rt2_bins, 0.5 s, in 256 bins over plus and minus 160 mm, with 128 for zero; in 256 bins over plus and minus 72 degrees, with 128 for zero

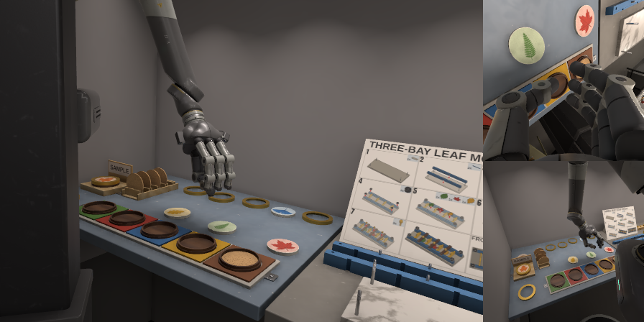R 234 -366 132, -55 -21 -81, -75 -29 59, 14, tips 0 -19 175, 30 18 178, 0 18 178, -30 17 178. Base. Camera -583 -177 358, 94 -30 -19, -29 -95 7

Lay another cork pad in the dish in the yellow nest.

0 232 155 128 136 110 189 232 128 128 128 128 128 128 128 128 128 128 128 128 128 128 128
